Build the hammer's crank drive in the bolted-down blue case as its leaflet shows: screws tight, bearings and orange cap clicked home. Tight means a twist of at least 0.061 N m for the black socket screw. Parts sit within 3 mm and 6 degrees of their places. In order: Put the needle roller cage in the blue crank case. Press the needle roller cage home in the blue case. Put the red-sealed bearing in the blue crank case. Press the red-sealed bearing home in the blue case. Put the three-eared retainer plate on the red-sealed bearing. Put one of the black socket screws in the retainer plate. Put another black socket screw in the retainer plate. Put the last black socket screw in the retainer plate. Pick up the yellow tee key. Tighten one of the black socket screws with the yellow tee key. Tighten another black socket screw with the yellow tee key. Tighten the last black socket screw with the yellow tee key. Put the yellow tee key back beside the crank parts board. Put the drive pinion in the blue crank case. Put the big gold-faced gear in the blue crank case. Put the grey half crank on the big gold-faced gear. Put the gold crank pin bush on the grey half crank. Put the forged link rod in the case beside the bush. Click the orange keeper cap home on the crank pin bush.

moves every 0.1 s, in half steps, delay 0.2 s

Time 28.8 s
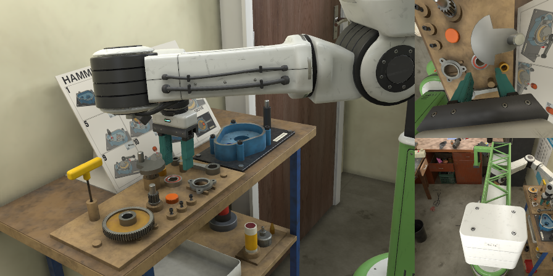C523 R475618495496600495418500557050e469543417

R495498489488530511500
R495498489488528514500e501474514
R495500489489528513500e502472516
R496504491491526511500e502482516
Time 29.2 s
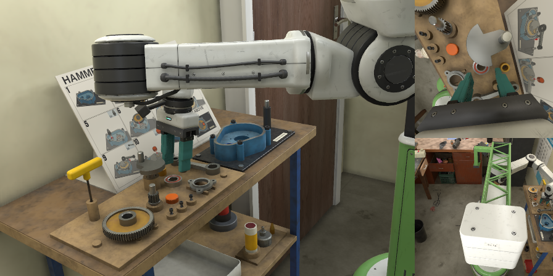C523 R474617492486598488432500574050e469540420

R495502494493520510500
R498502497495514506500
R499502498497508502500
hold
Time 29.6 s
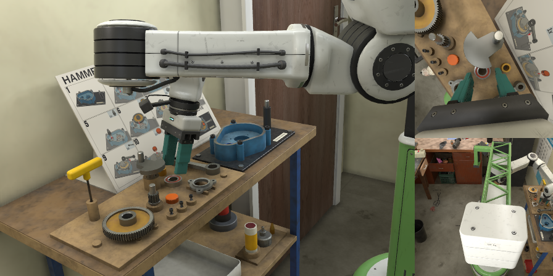C523 R473618490476596485446500584050e469535423

hold
hold
R500498500498504504505
R499498498496508508500
R499498496495512511500
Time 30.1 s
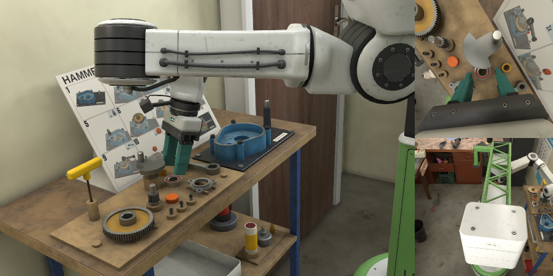C523 R473618490475596485448500586050e469535423

R501498494494514512500
R501500494495514511500
R500502497496510508500
hold
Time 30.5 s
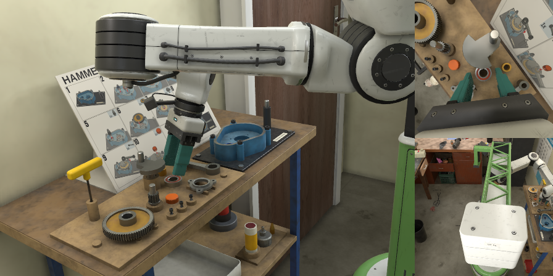C523 R473618489467593484455500589055e470533426

R500498500498502501500
hold
hold
R495514496
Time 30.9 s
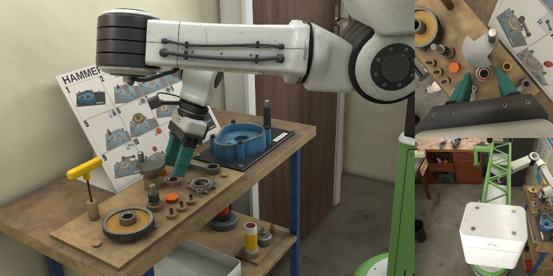C523 R473618489463591484460500592055e470532427

R491526494
R488526494
R492518496
R496510498
